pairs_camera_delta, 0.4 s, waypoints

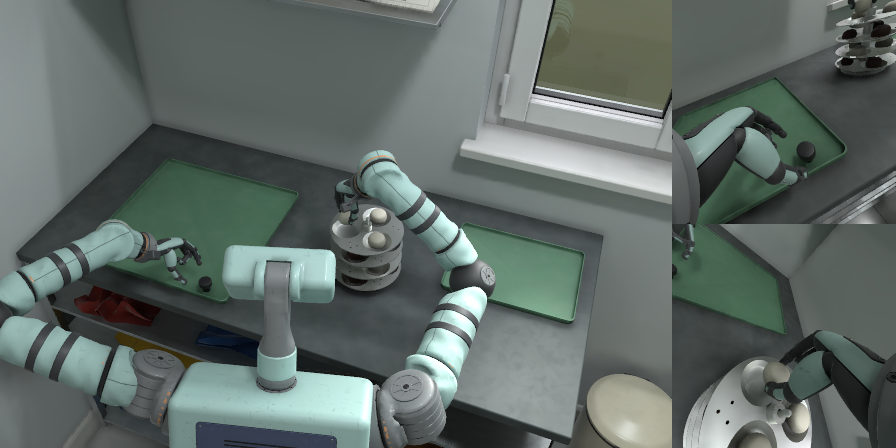R 23 -20 1451, 0 73 68, -51 -59 63, 16, tips 13 20 104, 13 59 105, 6 38 53. L -325 104 1483, 44 76 47, -37 63 -68, 33, tips 13 -8 104, 13 -70 105, 5 -36 62. Base. Camera 1155, 0 -73 -68

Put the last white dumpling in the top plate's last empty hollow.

R: position x=-1 y=+11 z=+7 rotation rx=+0.1 ry=+0.3 rz=-0.3 grip=-14 thumb thumb_x=+0 thumb_y=+6 thumb_z=-1 index index_x=+0 index_y=-6 index_z=-1 middle middle_x=+0 middle_y=+0 middle_z=+0 | L: position x=+0 y=+0 z=+0 rotation rx=+0.1 ry=+0.3 rz=+0.2 grip=+1 thumb thumb_x=+0 thumb_y=+0 thumb_z=+0 index index_x=+0 index_y=+0 index_z=+0 middle middle_x=+0 middle_y=+0 middle_z=+0 | base forward=+0 left=-1 turn_left=+0.0
